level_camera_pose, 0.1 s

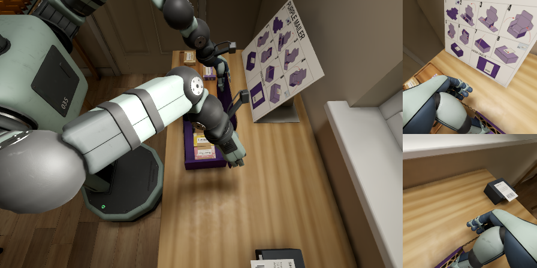R 96 497 239, 20 83 52, 44 40 -80, 62, tips 12 2 105, 17 76 108, 3 77 105, -10 79 102. L 78 498 458, 28 83 -48, -31 -40 -87, 60, tips 12 -4 105, 17 -77 106, 3 -77 105, -10 -79 102. Base. Camera 1476, 0 88 48, 100 0 0
R524624310520583552544540420062t500500500i500500500m500500500r500500500 L519624364528583452469460413060t500500500i500500500m500500500r500500500 B500500500

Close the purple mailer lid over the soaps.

R523624309519584550530543415012t503541492i500484500m500487499r500494500 L518625365528585455484457411046t502487500i500507500m500505499r500502500
